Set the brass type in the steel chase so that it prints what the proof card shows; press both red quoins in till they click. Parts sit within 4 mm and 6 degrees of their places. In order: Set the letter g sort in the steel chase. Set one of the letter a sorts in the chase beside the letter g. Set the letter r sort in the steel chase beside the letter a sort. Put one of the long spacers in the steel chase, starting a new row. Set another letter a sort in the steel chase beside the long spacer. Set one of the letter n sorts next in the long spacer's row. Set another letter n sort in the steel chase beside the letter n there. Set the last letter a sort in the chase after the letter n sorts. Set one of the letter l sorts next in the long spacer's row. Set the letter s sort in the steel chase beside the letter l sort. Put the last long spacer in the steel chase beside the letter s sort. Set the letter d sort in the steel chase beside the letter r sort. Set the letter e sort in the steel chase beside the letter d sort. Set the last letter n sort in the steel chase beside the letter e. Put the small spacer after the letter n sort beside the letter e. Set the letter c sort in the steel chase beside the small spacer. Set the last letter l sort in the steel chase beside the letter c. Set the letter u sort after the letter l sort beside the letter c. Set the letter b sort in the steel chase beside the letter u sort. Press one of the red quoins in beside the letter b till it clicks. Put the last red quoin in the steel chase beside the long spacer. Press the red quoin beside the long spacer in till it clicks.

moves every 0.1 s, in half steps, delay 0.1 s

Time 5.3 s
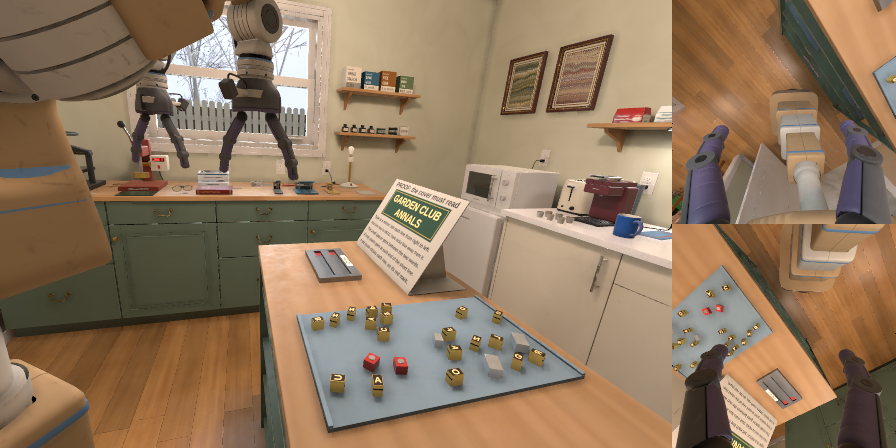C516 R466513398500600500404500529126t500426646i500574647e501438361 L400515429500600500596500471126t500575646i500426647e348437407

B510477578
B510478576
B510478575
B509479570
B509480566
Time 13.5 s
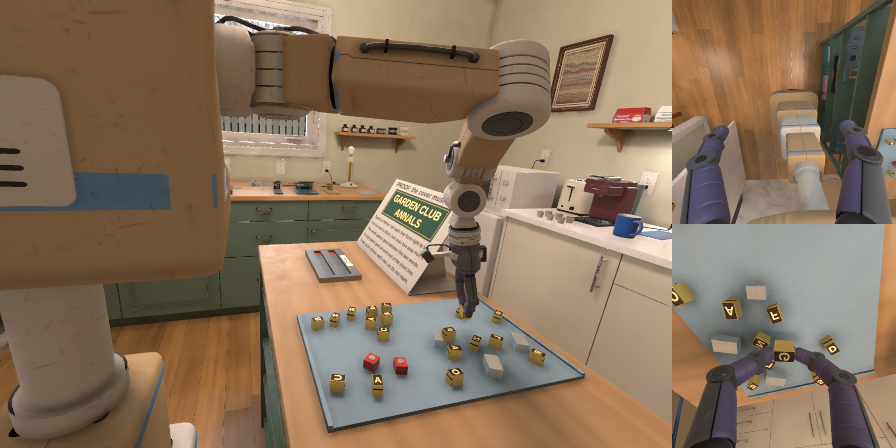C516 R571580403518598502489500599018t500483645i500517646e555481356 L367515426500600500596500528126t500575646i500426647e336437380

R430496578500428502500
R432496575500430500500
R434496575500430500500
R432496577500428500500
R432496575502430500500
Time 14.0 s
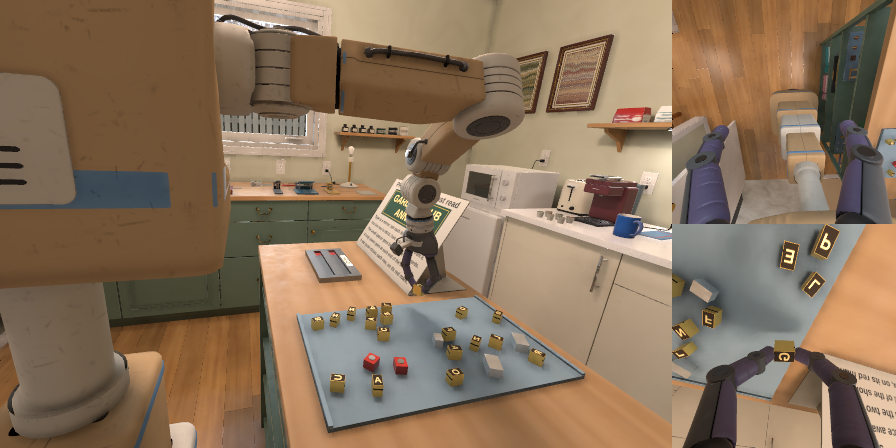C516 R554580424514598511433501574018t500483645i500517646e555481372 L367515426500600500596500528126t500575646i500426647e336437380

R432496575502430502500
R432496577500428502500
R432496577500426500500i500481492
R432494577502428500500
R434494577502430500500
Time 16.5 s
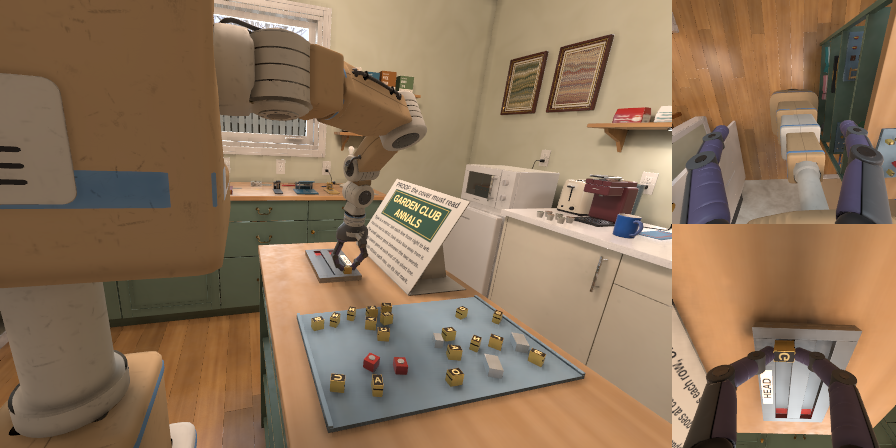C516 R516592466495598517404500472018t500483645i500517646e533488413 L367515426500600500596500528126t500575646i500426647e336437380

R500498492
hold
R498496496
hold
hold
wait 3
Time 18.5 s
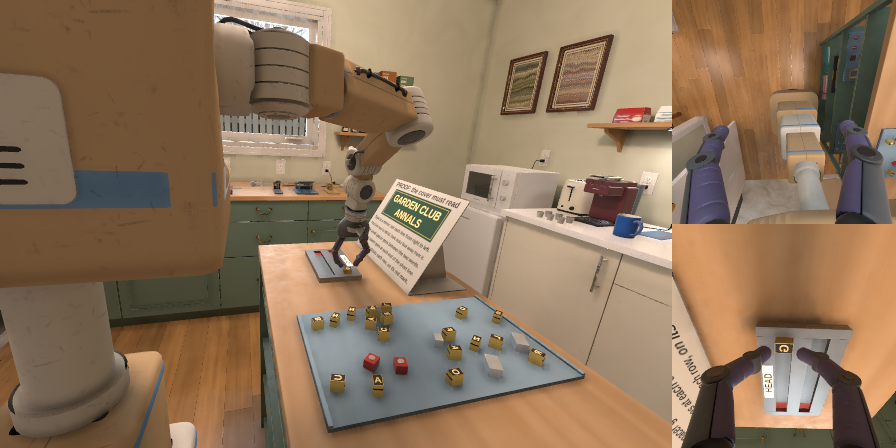C516 R518584459496599516403500475030t500476646i500523646e539485408 L367515426500600500596500528126t500575646i500426647e336437380

R516474396492518498500t500499500i500501500
R517488384490524498500t500499500
R517496380488528500500t500499500i500501500
R517498378486530500500
R517498380486528500500
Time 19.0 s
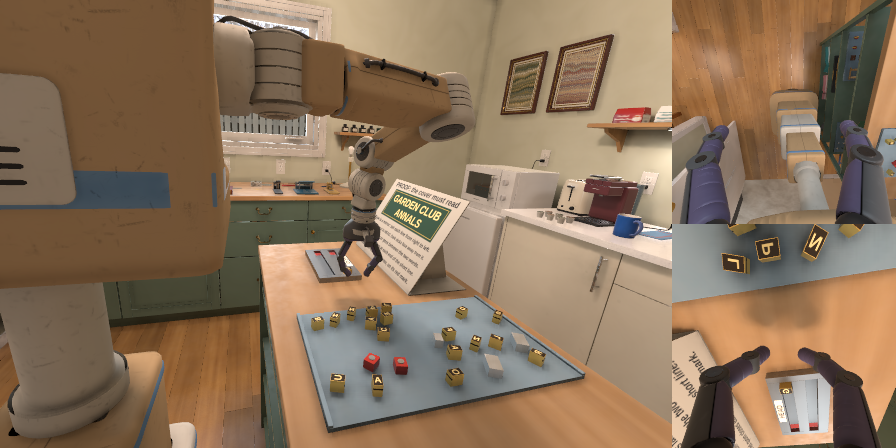C516 R522582431500600509400500496032t500475646i500524647e550482388 L367515426500600500596500529126t500575646i500426647e336437380

R517498380486528500500
R515500384488522500500e518496426
R514502396492514502500
R510506420496508502500
R507508450
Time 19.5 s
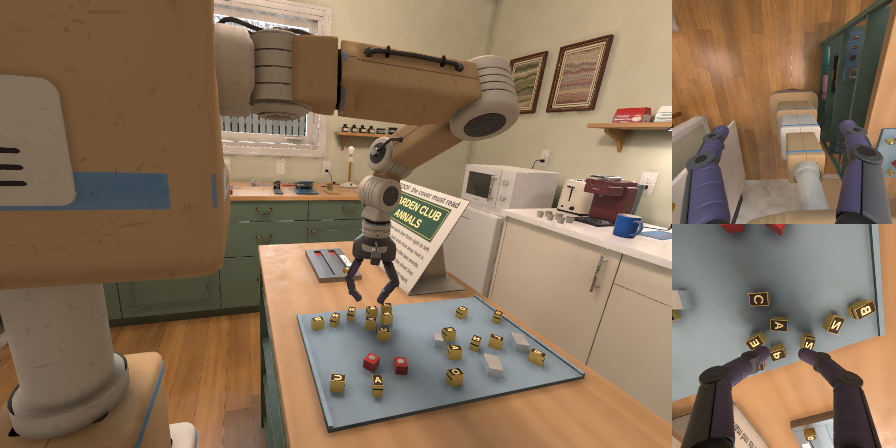C516 R527583402500600501401500514033t500475646i500524647e555480369 L367515426500600500596500529126t500575646i500426647e336437380

R501504476498500500500
hold
hold
hold
R500512498
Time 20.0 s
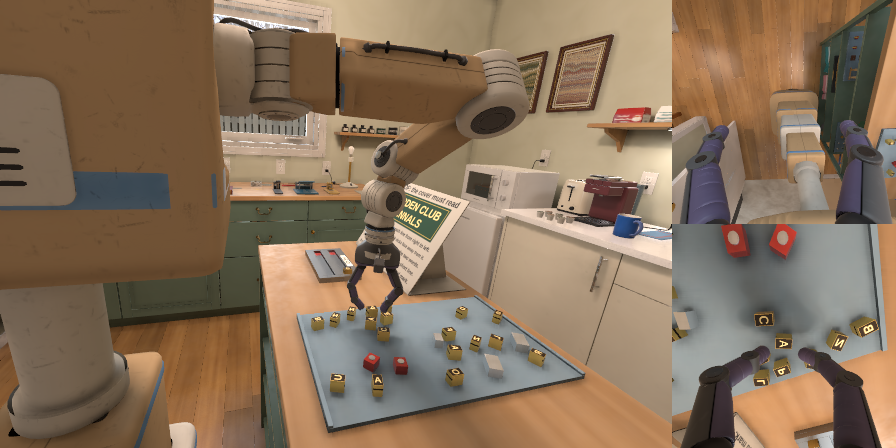C516 R527584400500600500401500514033t500475646i500524647e555480367 L367515426500600500596500528126t500575646i500426647e336437380

R500528498
R500530500
R500526498t500505500i500495500
R498520496
R498512496t500505500i500495500e496498522
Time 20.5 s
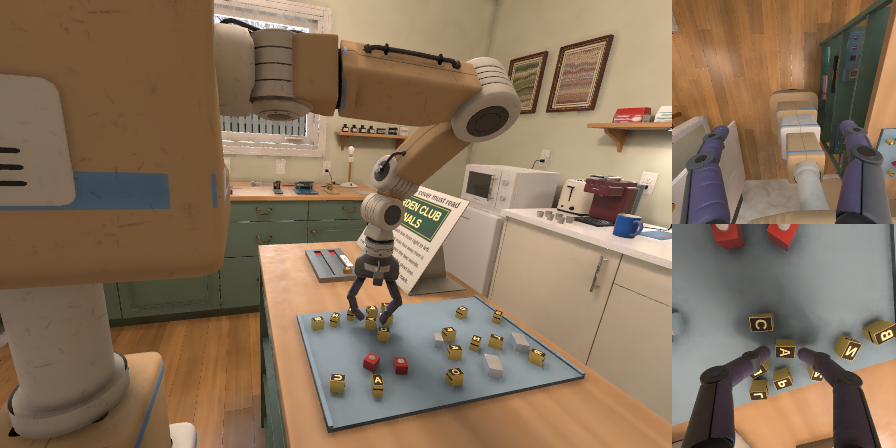C516 R528592400500600500401500514026t500479646i500521647e554481373 L367515426500600500596500528126t500575646i500426647e336437380

R498504498t500502500i500498500e496496516
Rt500507498i500489497e498498510
Rt500516494i500476490
Rt500523489i500468483
Rt500520491i500472486
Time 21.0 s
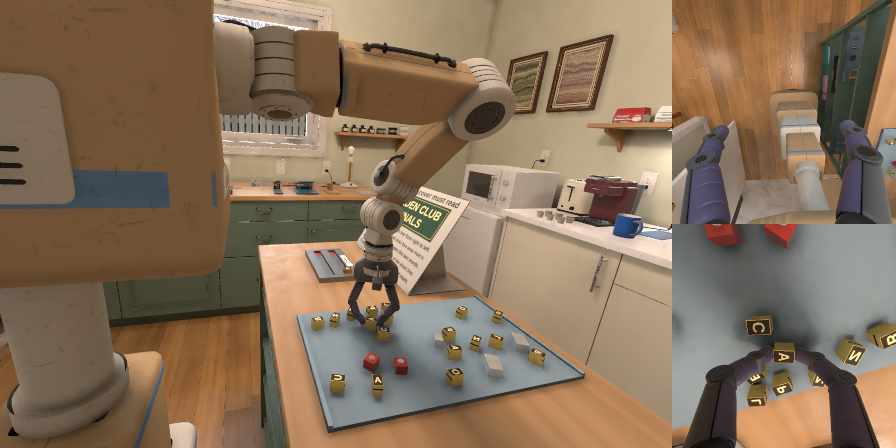C516 R527593400500600500401500514018t500482645i500517646e554480375 L367515426500600500596500528126t500575646i500426647e336437380

Rt500518492i500474488
R498492498t500516494i500476490
R498472498i500477490
R498454500500498500500t500515494
R498450508500490500500i500478491
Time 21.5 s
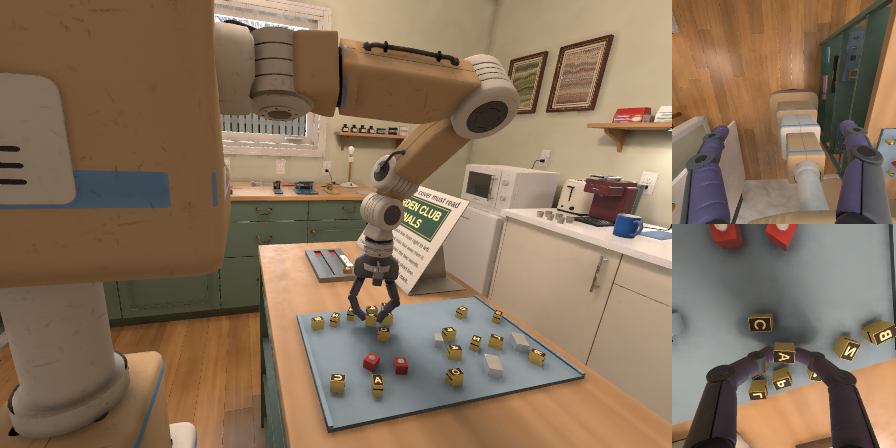C516 R527586400500600500401500512018t500483645i500517646e555479371 L367515426500600500596500528126t500575646i500426647e336437380

R496456516500478500500t500514495i500480492
R493468530500458500500t500513495
R491478540500440500500i500481492
R491486546500430498500t500512495i500482493
R489492548500424498500i500483493
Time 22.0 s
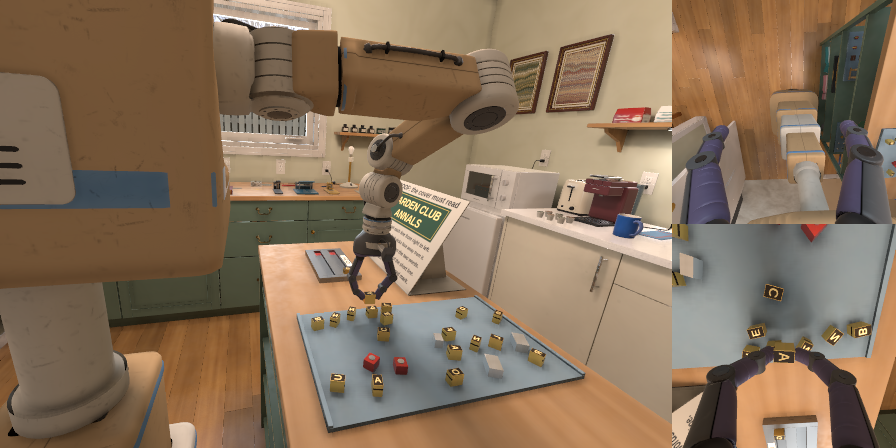C516 R526580409500600500405500469018t500482646i500517646e554479375 L367515426500600500596500529126t500575646i500426647e336437381

R489494546500424500500t500511496
R491494544500426500500
R489496544502424500500
R489498544502426500500
R491496546502424500500
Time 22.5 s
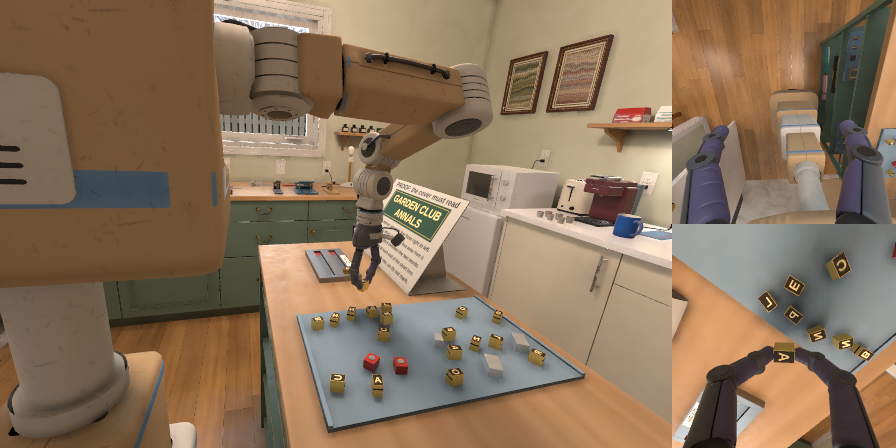C516 R523580423499600500449500414018t500482646i500517646e551481386 L367515426500600500596500528126t500575646i500426647e336437380

R491496546500422500500
R489496546500424500500i500484494
R489496546502424500500
R491496546502424500500
R491496546502424500500e477500545
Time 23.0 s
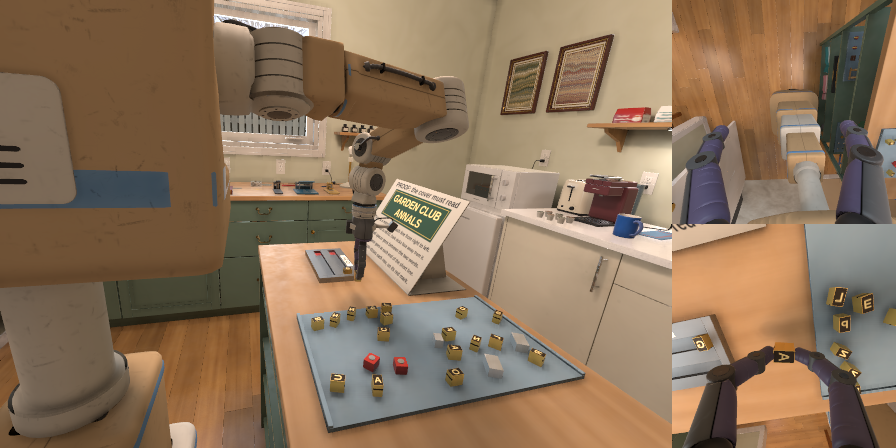C516 R521580436499600499520500402018t500482646i500517646e546484397 L367515426500600500596500528126t500575646i500426647e336437380

R489496544502426500500
R491494544502424498500
R491496544502424498500
R489496546500424500500
R489496546500424500500
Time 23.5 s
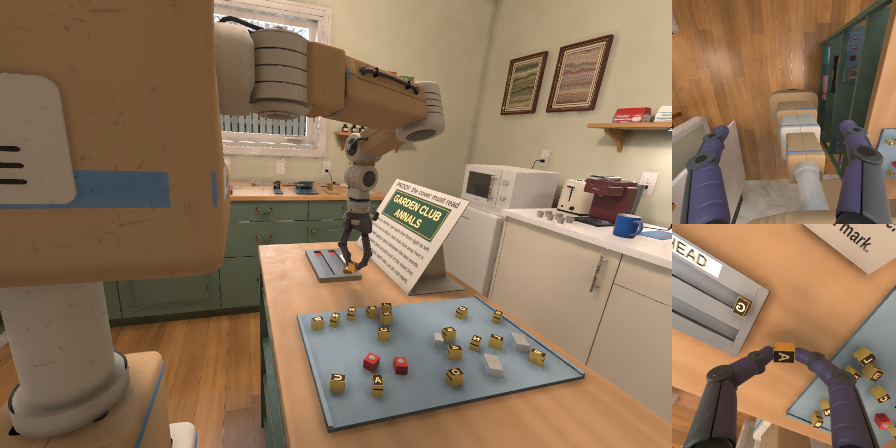C516 R519580450499600499579500439018t500482646i500517646e539484407 L367515426500600500596500528126t500575646i500426647e336437380

R491496546502422500500
R491496544502424500500
R489496546502426500500
R489500546500430500500
R491504542500440498500
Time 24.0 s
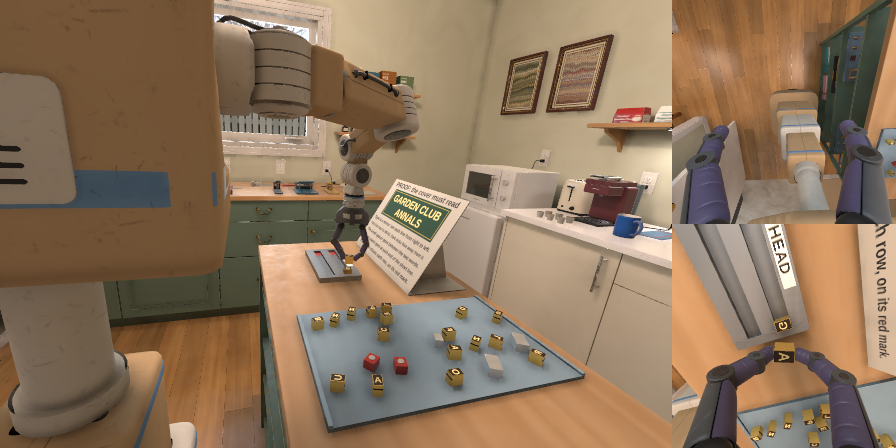C516 R516580463499600498600501506018t500482646i500517646e528484418 L367515426500600500596500528126t500575646i500426647e336437380

R491510540502458498500
R491520536502476500500
R494532518
R498536504
R500522498502500498500
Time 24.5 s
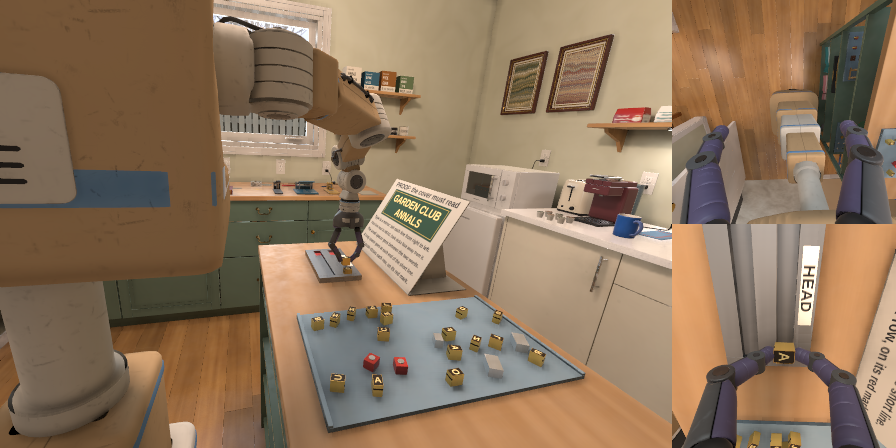C516 R515588471500600498596501527018t500482646i500517646e517490425 L367515426500600500596500528126t500575646i500426647e336437380

hold
hold
hold
R498498494
R500502492
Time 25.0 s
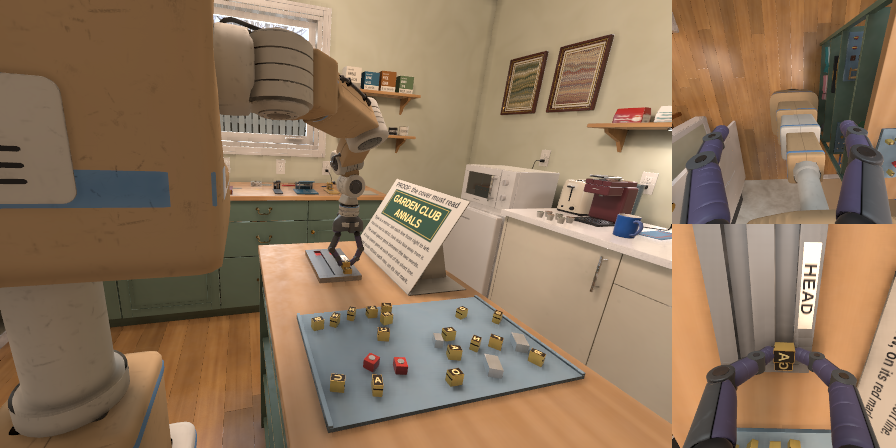C516 R515590471500600499596500527018t500482646i500517646e517490425 L367515426500600500596500529126t500575646i500426647e336437380

R500504492
R500504492500498502500
R500504492
R500504492
R498502492
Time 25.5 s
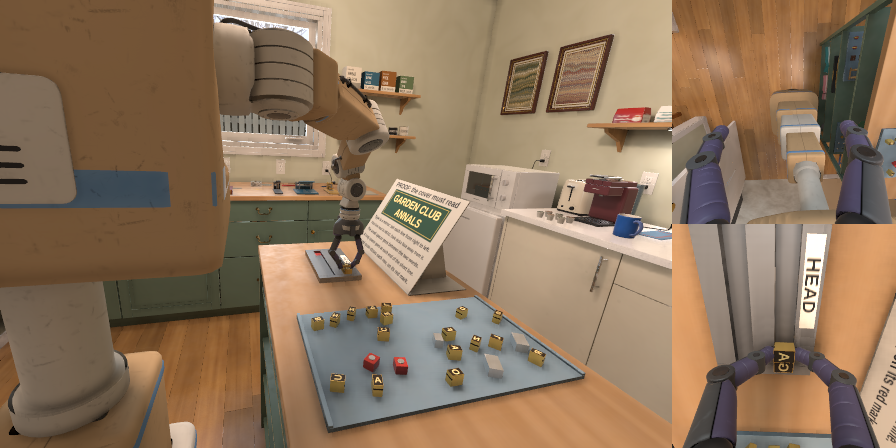C516 R515592470500600499596501528018t500482646i500517646e517492424 L367515426500600500596500528126t500575646i500426647e336437380

R498500492
hold
R500496494
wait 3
Rt500508497i500489496
R498498494t500503499i500496499
Rt500499500i500501500
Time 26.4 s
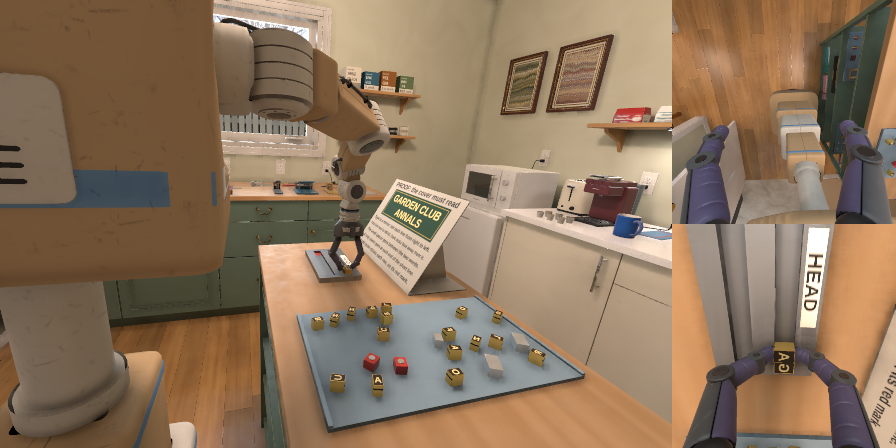C516 R515592470499600499596501528019t500482646i500518646e518492424 L367515426500600500596500528126t500575646i500426647e336437380

R500492494t500497500i500503500
R500476494t500495500i500505500
R502456492502502500500t500494500i500506500
R525450467500506500500t500496500i500504500
R551454443500510500500
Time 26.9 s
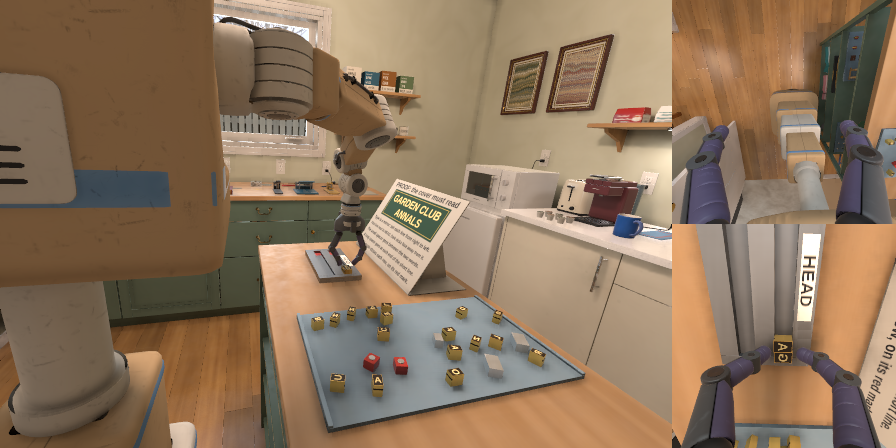C516 R518585467500600499597500526032t500475646i500524646e524487420 L367515426500600500596500528126t500575646i500426647e336437380

R570470424500520500500
R578488414500528500500
R582494410498532500500
R580496412498532500500
R580496414500532500500
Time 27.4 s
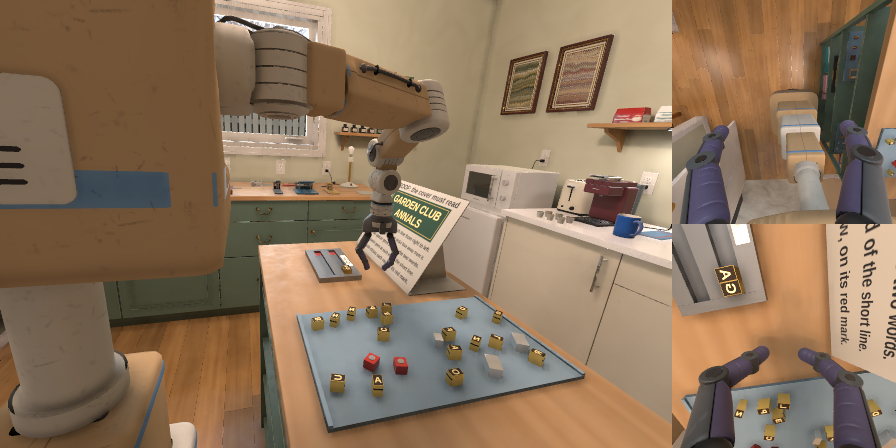C516 R540582445500600500600500501033t500475646i500524646e545483399 L367515426500600500596500529126t500575646i500426647e336437380

R580494414500532500500
R580494412500532500500
R580492414500532500500
R582488412500534500500e518496430
R580486414500534500500e515500434
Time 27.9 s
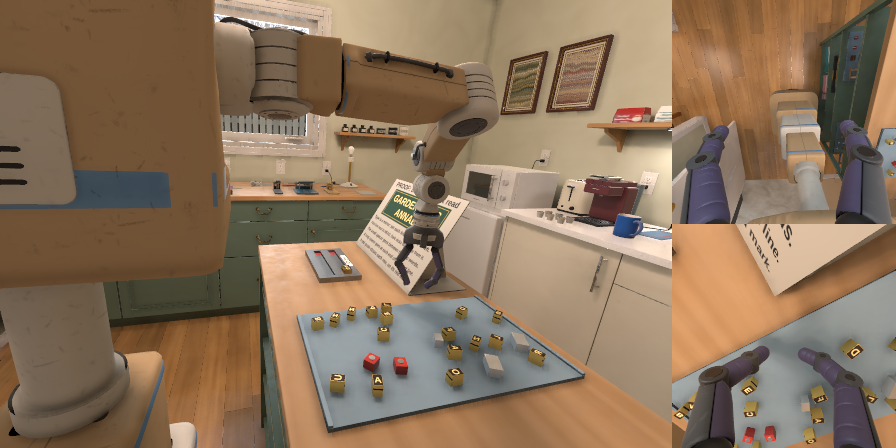C516 R563580422500600500595500469033t500475646i500524646e554481377 L367515426500600500596500529126t500575646i500426647e336437380

R580484414500532500500e509496440
R580480414500532500500e507490450
R582478412500534500500e505484460
R578476416500534498500e501478474
R580472414498532498500e500470490
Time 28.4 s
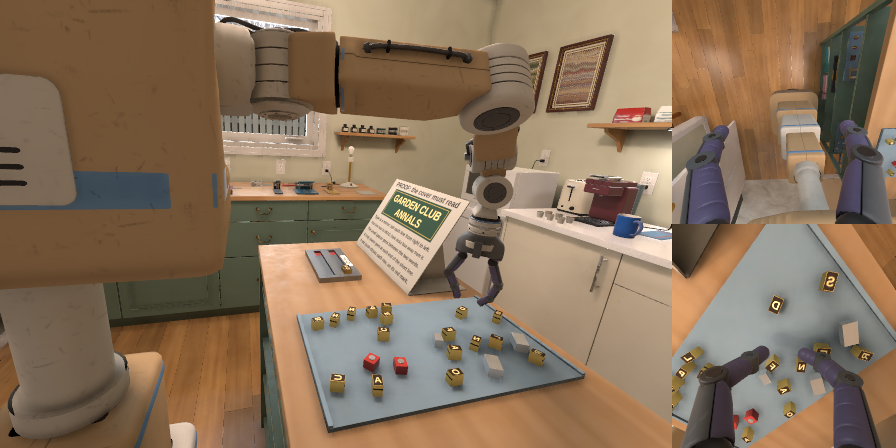C516 R585576399499600501581501441033t500475646i500524646e555477362 L367515426500600500596500528126t500575646i500426647e336436381

R578472416500530498500e498470500
R576470418500524498500e496478512
R568470427500516498500e498484516
R551478445500508498500e498498518
R533484463e500504510
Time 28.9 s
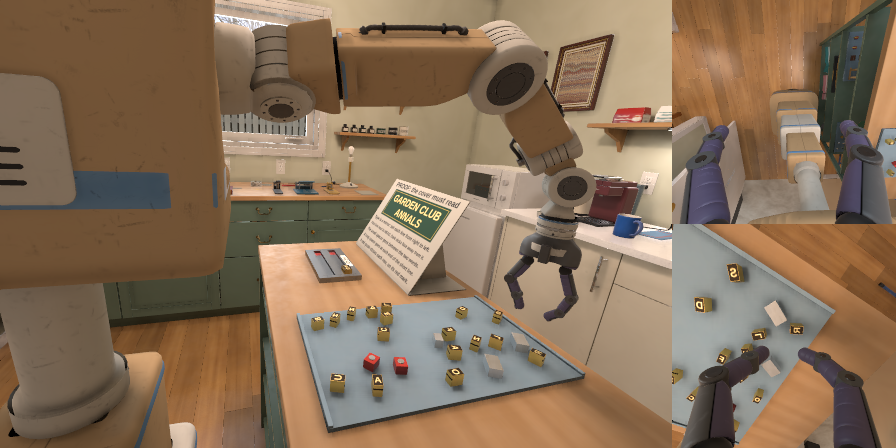C516 R605569380500600500568500427033t500475646i500524646e555471364 L367515426500600500596500528126t500575646i500426647e336437381

R514490482
hold
R496496496500500500500
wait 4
R498498498
R496498500
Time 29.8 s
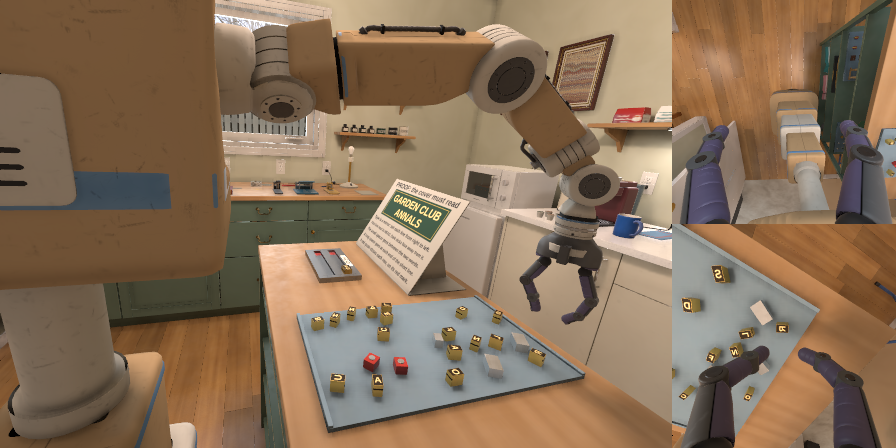C516 R607569377500600500568500427033t500475646i500524646e555472364 L367515426500600500596500528126t500575646i500426647e336437380

hold
hold
R498496496
hold
R498502498 L498502496
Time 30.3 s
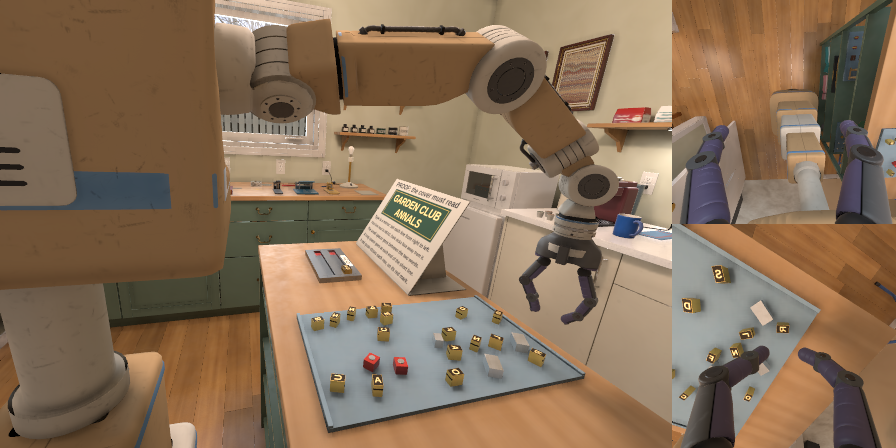C516 R607569378500600500568500427033t500475646i500524646e555472364 L367515426500600500596500528126t500575646i500426647e336437380

R498514498e498504514 L498516496e504520504
R498530498e496512520 L498532496e504538504
R496542496e496530522 L498544496e504550506
R498546496e498540520 L498548498e502552506
R496544496e498542516 L498544498e502550506
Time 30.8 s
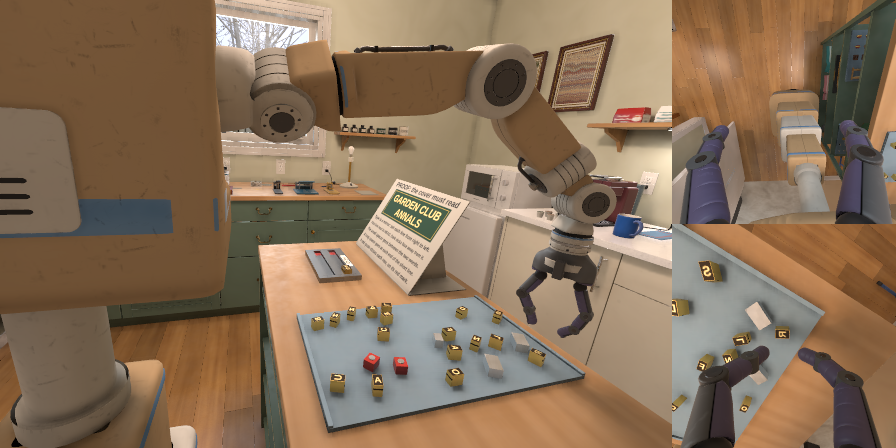C516 R607580378500600499568500427033t500475646i500524646e554477369 L367526426500600500596500529126t500575646i500426647e335447381

R496534498e498538514 L500534496e504544504
R498516498e496526514 L500518494e508530500
Re498512510 L498504496e508512500
hold
hold
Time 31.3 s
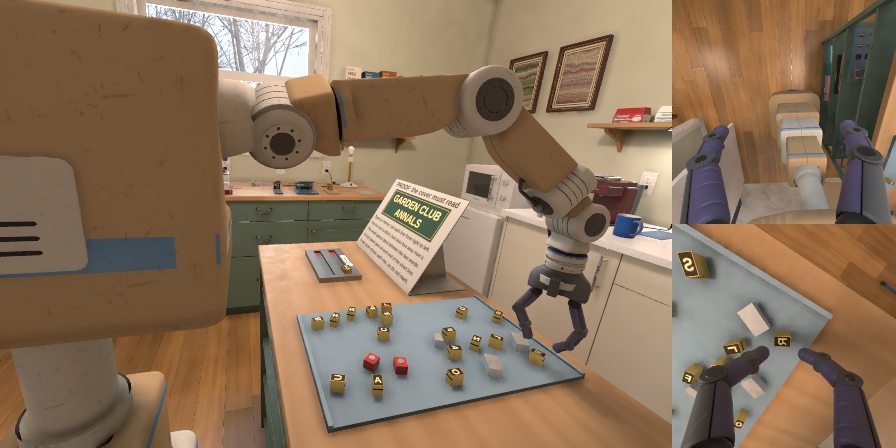C516 R607584377500600500568500427033t500475646i500524646e554482372 L367530426500600500596500528126t500575646i500426647e335453382

hold
hold
R496502500
R496508502
R496516502
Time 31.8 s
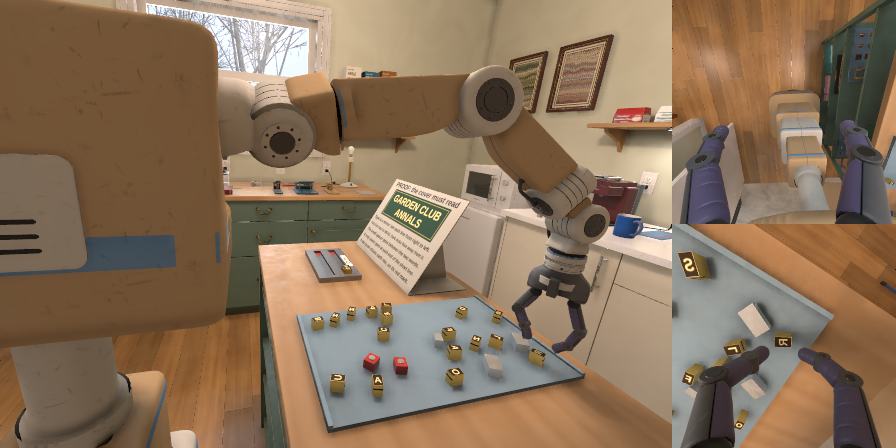C516 R606585378500600500568500427033t500475646i500524646e554483372 L367530426500600500596500528126t500575646i500426647e335453382

R498524500
R498524498
R498522498t500505500i500496500
R498514498
R496508498t500505500i500496500
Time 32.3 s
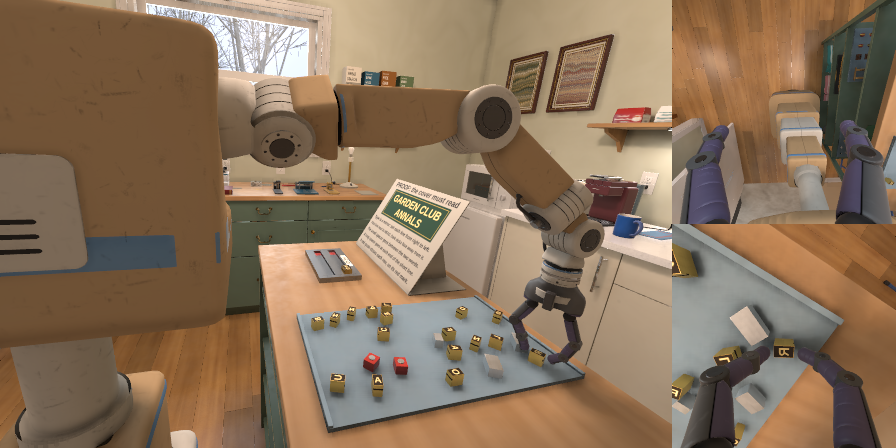C516 R606592378500600500568500427027t500478646i500522646e554489372 L367530426500600500596500528126t500575646i500426647e335453382

R498502496t500504500i500496500
Rt500501500i500499500
Rt500507498i500490497
Rt500515494i500478491
Rt500521490i500470485
Rt500519491i500472487
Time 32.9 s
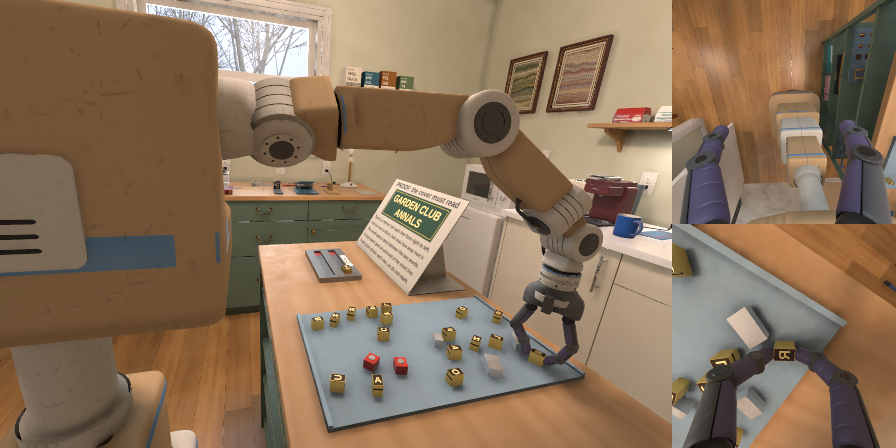C516 R607593378500600500568500427018t500483645i500518646e554490372 L367530426500600500596500529126t500575646i500426647e335453382

Rt500519492i500473488
Rt500518493i500474488
R496494498t500517493
Ri500475489
Rt500516493i500476489
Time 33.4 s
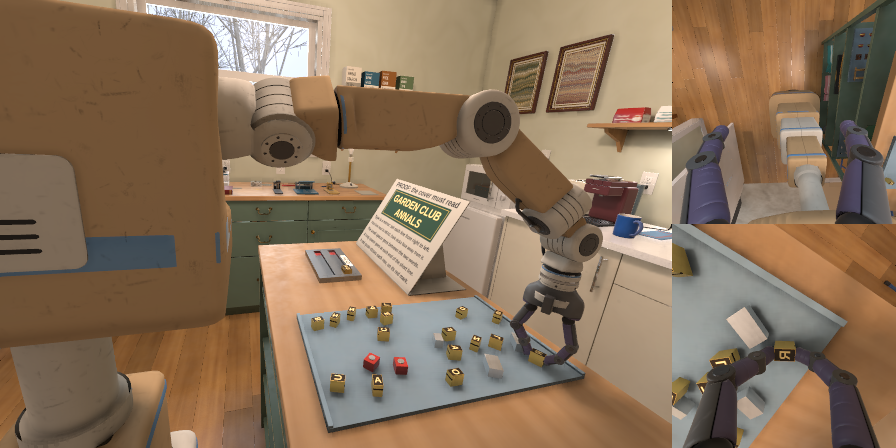C516 R606593378500600500568500427018t500483645i500518646e554490372 L367530426500600500596500529126t500575646i500426647e335453382

Ri500477490
Rt500515494
hold
R496482498
R496462498i500478491
R482446502500504500500
R454442519500510500500t500514494
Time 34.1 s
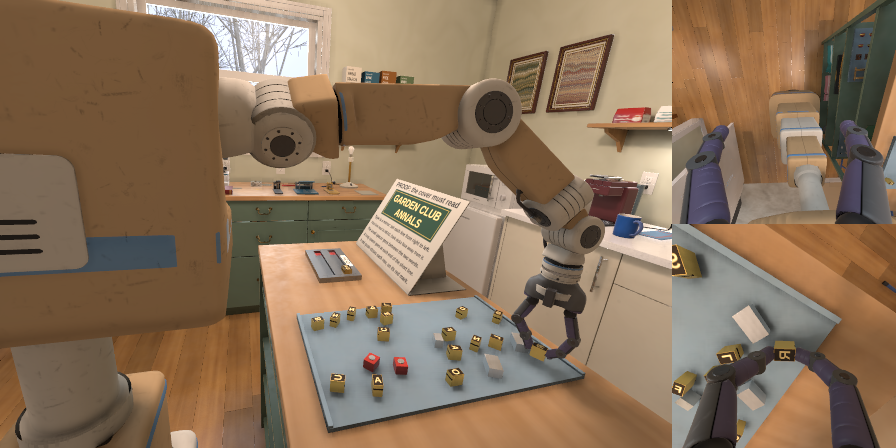C516 R605586378500600500567500426018t500483645i500518646e554482372 L367530426500600500596500528126t500575646i500426647e335453382

R425450536500520500500i500479491
R401472548500536502500
R391488552500548502500
R389496552500556502500
R391496552502558502500
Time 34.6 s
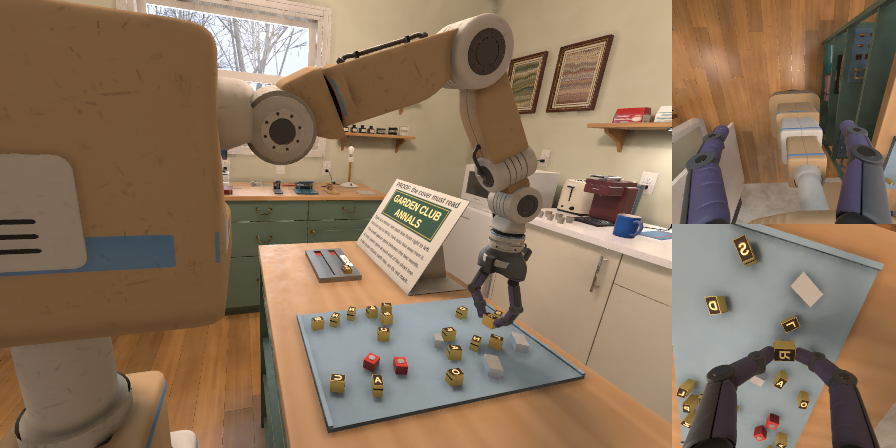C516 R580580391501600500537499407018t500483645i500518646e548463374 L367530426500600500596500529126t500575646i500426647e335453382

R393496556502558502500
R393496562500560502500
R399498566500558502500
R402498574500560502500
R410496580500560500500
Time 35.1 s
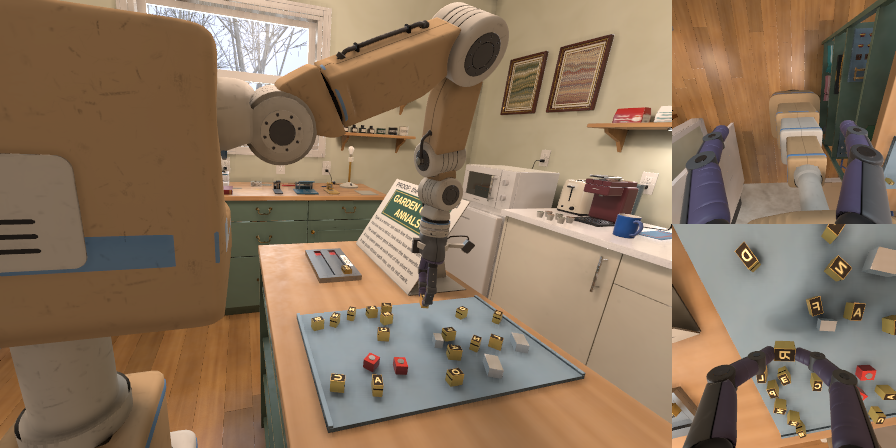C516 R551580410500600500482500402018t500483645i500518646e547463377 L367530426500600500596500529126t500575646i500426647e335453382

R416498586500560500500
R422498596500560500500e517590546
R440496583500550502500e515602540
R465496549500530502500e509578524
R482496522502516500500e502556514
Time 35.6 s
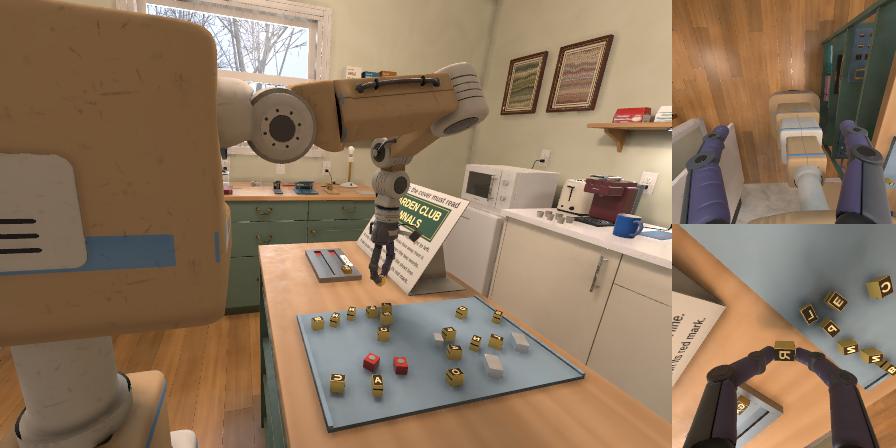C516 R534580431499600500440499420018t500483645i500518646e550483387 L367530426500600500596500529126t500575646i500426647e335453382

R488496514502510498500e502554508
R490496514500510498500
R490498510500510500500
R492496510500510500500e496536510 Le506502504
R488496514500508500500e494532516
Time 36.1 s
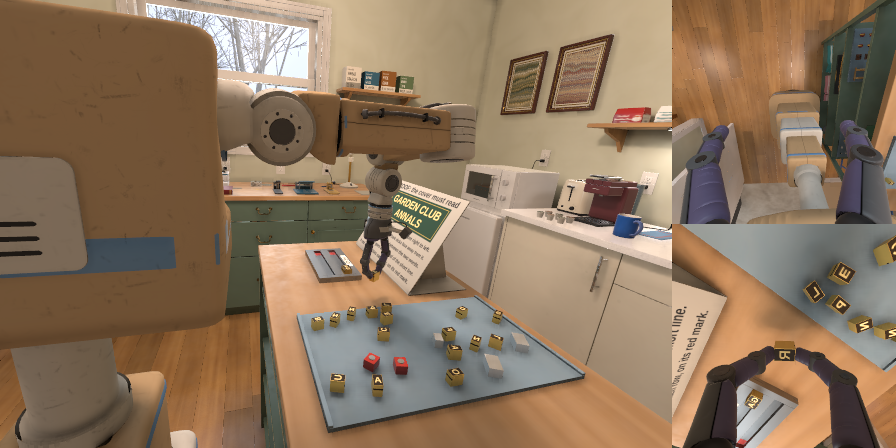C516 R532580435500600500432500427018t500483645i500518646e550495389 L367530426500600500596500528126t500575646i500426647e335453382

R484496518500508500500e491524524
R486496516500510498500e491512524
R490496516502510498500e490502522 Le506502500
R490496516502510500500e492500522
R481494538500522500500e479502544
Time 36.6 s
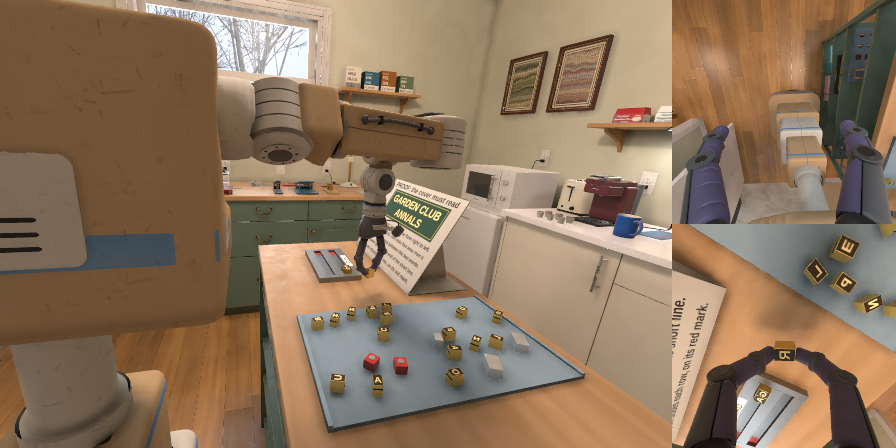C516 R529580441500600500426500433018t500483645i500518646e548497394 L367530426500600500596500529126t500575646i500426647e335453382

R464496575500542500500e454504581
R452494605500552500500e430496604
R448496611500550498500e412486604
R454504603502538498500e406484596
R458520593504522498500e396496584
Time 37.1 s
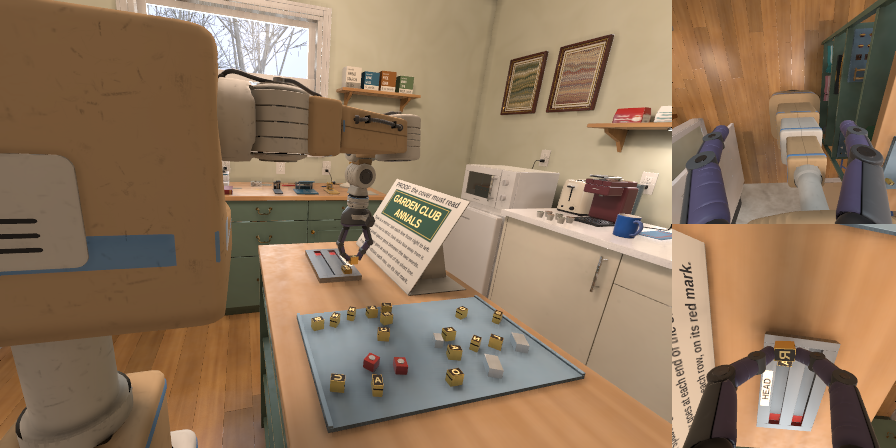C516 R517581467500600499405499468018t500483645i500518646e528495418 L367530426500600500596500529126t500575646i500426647e335453381

R471530567504510498500e409514560
R485538530e443524533
R494532504
R498514494
hold
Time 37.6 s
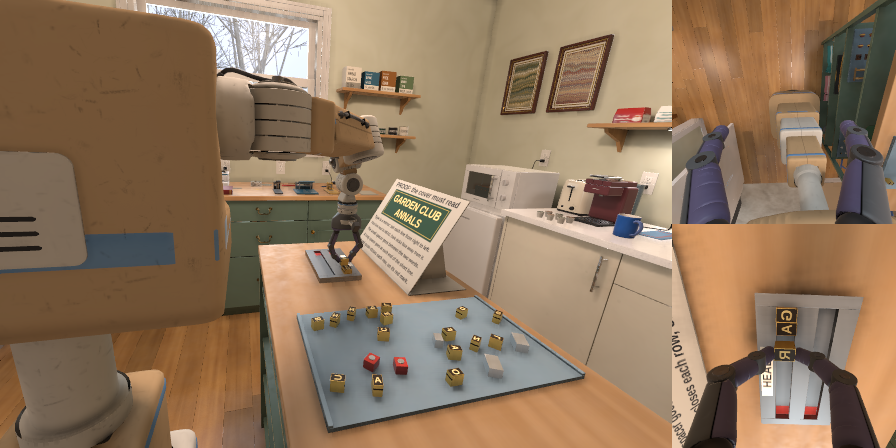C516 R514589476500600500404500472018t500483645i500518646e516498426 L367530426500600500596500529126t500575646i500426647e335453382

hold
hold
hold
hold
R498498494
hold
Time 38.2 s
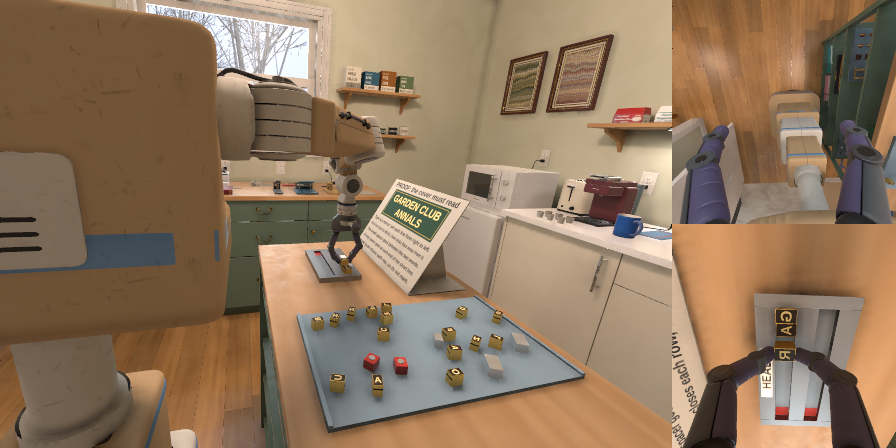C516 R514589476500600500404500472018t500483645i500518646e517499426 L367530426500600500596500529126t500575646i500426647e335453382

R500496494
hold
hold
R498496490
R496498488
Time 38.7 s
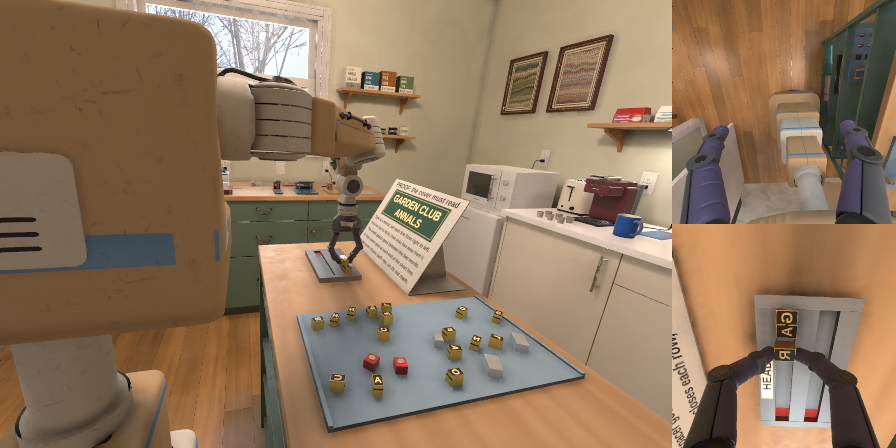C516 R514589476500600500404500472018t500483645i500518646e517499425 L367530426500600500596500528126t500575646i500426647e335453382

R498502490
R500504492500502500500
R500506492
R500506492
R500502492
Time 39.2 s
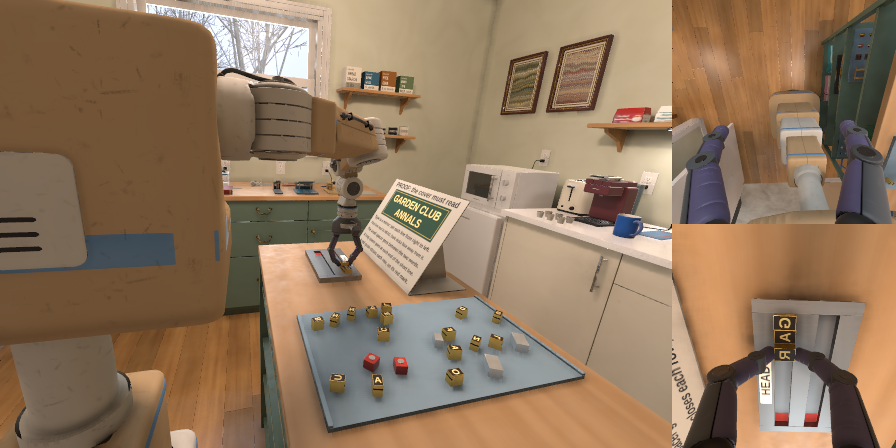C516 R514592474500600500404500473018t500483645i500518646e518500425 L367530426500600500596500529126t500575646i500426647e335453382

R498498492
hold
R498496494
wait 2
R498498494t500510496i500485494
Rt500503499i500495499
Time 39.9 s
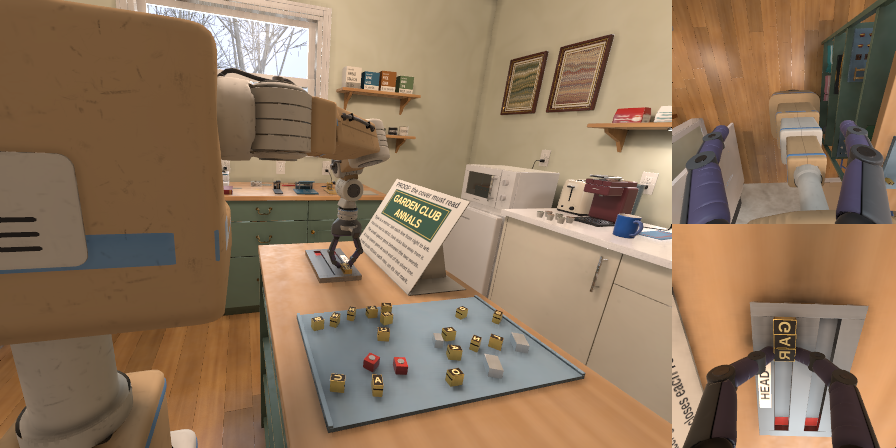C516 R514592474500600500404500473018t500483645i500518646e519500424 L367530426500600500596500529126t500575646i500426647e335453382

Rt500499500i500501500
R498492494t500497500i500503500
R500474494t500496500i500505500
R506454490
R531448465500502500500t500497500
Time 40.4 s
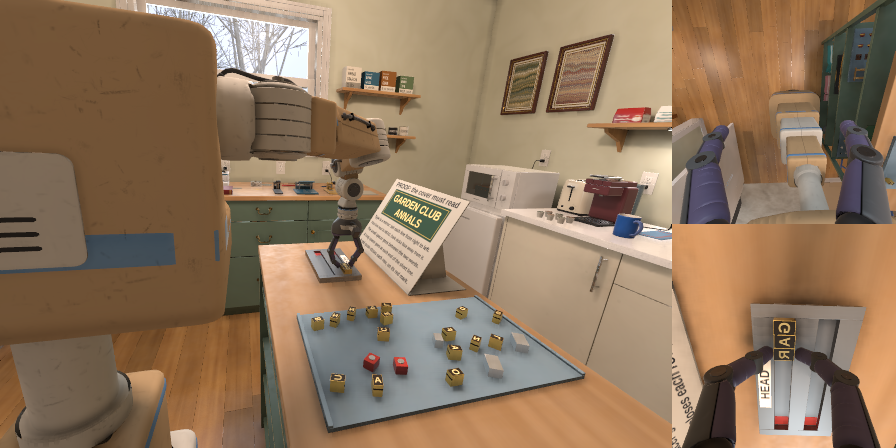C516 R514589474500600500404501473026t500479646i500521646e521497423 L367530426500600500596500528126t500575646i500426647e335453382

R561456439502506500500t500498500e575470448
R578476422504510502500t500498500i500501500e584478426
R588490412504514502500
R588496412504516502500i500501500
R586496414504518502500t500499500
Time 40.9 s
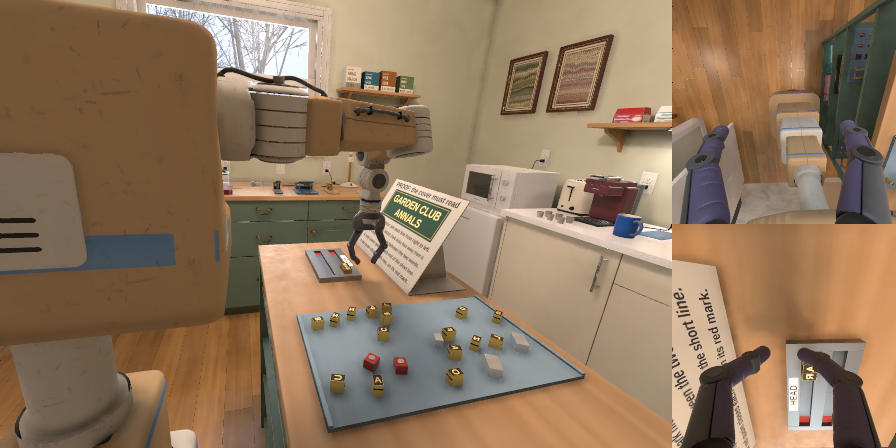C516 R534582456500600504402501482031t500476646i500524646e544494401 L367530426500600500596500528126t500575646i500426647e335453382

R586496412504518502500
R586496414504516500500
R590498412506518500500
R588498412506518500500
R588498412504518500500
